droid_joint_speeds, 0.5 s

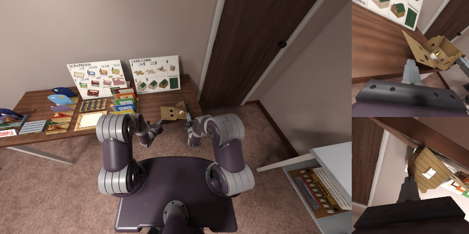R joints -15 52 81 49 6 -93 -35, 511 -98 88, 99 14 0, -11 81 -58, 1. L joints 2 53 79 52 -26 -78 -160, 493 110 30, 88 -39 -27, -29 -89 35, 0. Torso joints 755. Base. Head 0 57. Camera 12 0 838, 54 0 -84, 0 -100 0

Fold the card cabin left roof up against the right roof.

[-0.15, 0.04, -0.04, -0.02, 0.16, 0.01, -0.40, 1.00, 0.09, -0.30, -0.03, 0.17, -0.40, 0.21, -0.06, 1.00, 0.000, 0.000, 0.000, 0.000, 0.00, 0.00]
